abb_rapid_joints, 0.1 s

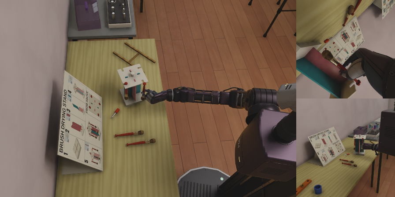R joints -7 35 -1 89 -19 14 -39, 521 -341 127, 91 -42 1, 42 91 -2, 3, tips 14 28 104, 14 48 106, 5 38 52, -8 36 47, -18 35 43. Torso joints 750. Base. Camera 440 399 1240, 4 -53 -84, -99 -16 5
MoveAbsJ [-7.2,34.7,-1.2,88.9,-18.7,14.4,-39.0], vmax, fine, tool0;
g_MoveTo 2.7;
Set_thumb [14.2,27.6,103.8];
Set_index [13.9,47.9,105.8];
Set_middle [5.2,38.0,52.5];
Set_ring [-8.4,36.0,46.6];
Set_little [-18.2,34.8,42.7];
Set_torso [749.9];
Set_base [0.0,0.0,0.0];

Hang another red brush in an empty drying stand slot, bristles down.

MoveAbsJ [-5.8,35.5,-1.4,86.8,-18.9,15.6,-39.0], vmax, fine, tool0;
g_MoveTo 0.0;
Set_thumb [14.8,38.7,100.1];
Set_index [15.6,35.8,101.4];
Set_middle [5.2,38.0,52.3];
Set_ring [-8.5,36.2,46.3];
Set_little [-17.9,34.7,42.7];
Set_base [0.1,-0.1,0.0];
